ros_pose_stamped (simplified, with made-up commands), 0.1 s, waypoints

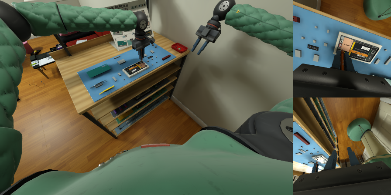R 614 -455 157, -21 45 -87, -91 -41 0, 34. L 747 -137 84, 0 0 -100, -49 87 0, 12. Base. Camera 131 -23 504, 54 -13 -83, -24 -97 0
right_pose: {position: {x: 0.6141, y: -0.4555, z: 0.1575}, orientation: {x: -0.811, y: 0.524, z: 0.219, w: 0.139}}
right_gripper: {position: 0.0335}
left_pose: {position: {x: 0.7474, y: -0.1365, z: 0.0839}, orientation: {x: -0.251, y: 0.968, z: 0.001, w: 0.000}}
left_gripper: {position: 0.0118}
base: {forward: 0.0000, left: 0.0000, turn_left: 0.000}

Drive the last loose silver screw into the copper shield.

right_pose: {position: {x: 0.6138, y: -0.4556, z: 0.1572}, orientation: {x: -0.810, y: 0.523, z: 0.223, w: 0.143}}
left_pose: {position: {x: 0.7465, y: -0.1370, z: 0.0824}, orientation: {x: 0.088, y: 0.996, z: 0.001, w: 0.001}}
left_gripper: {position: 0.0002}
